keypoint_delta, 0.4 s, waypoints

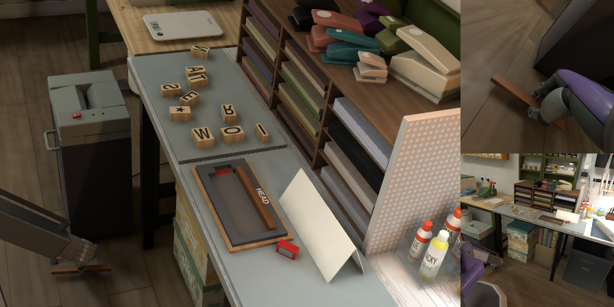R -362 1573 1349, 0 100 3, -16 -3 99, 15, tips 15 30 122, 24 60 122, 6 60 123, -8 28 67, -17 30 58. Base. Camera 1613, 5 61 79, 100 -8 0

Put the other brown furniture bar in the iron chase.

R509469499495500514505501486t502519493i498493498m499490496r500500497l500501499 B500500500
